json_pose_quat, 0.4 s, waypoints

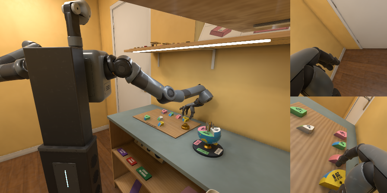R 408 -647 58, 0 15 -99, 84 53 8, 83, tips 17 22 123, 28 90 125, 6 153 101, -17 96 121. L 416 444 397, 0 -1 -100, -100 -1 0, 96, tips 17 13 122, 29 -106 123, 6 -107 125, -18 -107 121. Base. Camera -666 -384 495, 97 7 -25, 7 -100 -1
{"right": {"position": [0.408, -0.647, 0.058], "rotation": [0.035, -0.479, -0.875, -0.064], "gripper": 0.083, "thumb": [0.017, 0.022, 0.123], "index": [0.028, 0.090, 0.125], "middle": [0.006, 0.153, 0.101], "ring": [-0.017, 0.096, 0.121]}, "left": {"position": [0.416, 0.444, 0.397], "rotation": [0.005, 0.710, -0.704, 0.003], "gripper": 0.096, "thumb": [0.017, 0.013, 0.122], "index": [0.029, -0.106, 0.123], "middle": [0.006, -0.107, 0.125], "ring": [-0.018, -0.107, 0.121]}, "base": [0.000, 0.000, 0.000]}

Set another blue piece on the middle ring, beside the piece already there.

{"right": {"position": [0.422, -0.638, 0.031], "thumb": [0.017, 0.023, 0.123], "index": [0.027, 0.090, 0.125], "ring": [-0.017, 0.096, 0.122]}, "base": [0.000, 0.000, 0.001]}
